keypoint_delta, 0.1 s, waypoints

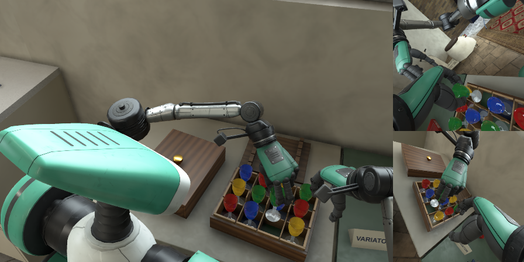R 269 636 457, 0 100 0, -19 0 98, 53, tips 15 13 124, 24 80 125, 7 81 125, -10 41 66, -21 39 59. L 178 690 527, 18 98 -8, -36 14 92, 30, tips 15 -23 124, 23 -67 125, 6 -69 125, -10 -43 56, -22 -42 51. Base. Camera 880, -2 66 75, 100 4 0

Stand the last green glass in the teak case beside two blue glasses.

R500500500500501505501500496t500500500i500500500m500500500l500500500 L500519499507497486495501511t500488497i499506498m500507498r500500500l501502501 B500500500
